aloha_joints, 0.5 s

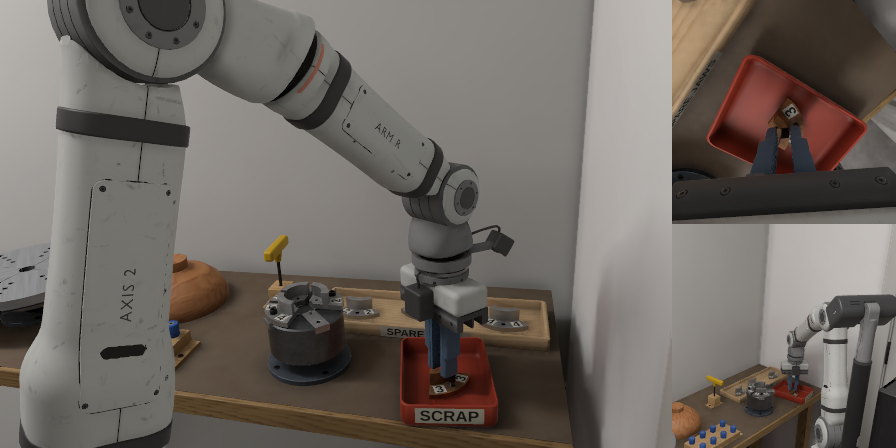R joints 33 9 120 0 51 10, 403 -223 38, -1 0 -100, -68 -73 1, 14. Torso joints 396. Camera -198 -310 438, 89 32 -32, 31 -95 -8
[0.573, 0.158, 2.098, -0.008, 0.893, 0.182, 0.13, 0.396]

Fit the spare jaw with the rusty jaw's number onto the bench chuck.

[0.448, 0.228, 1.901, -0.005, 1.019, 0.732, 0.13, 0.396]
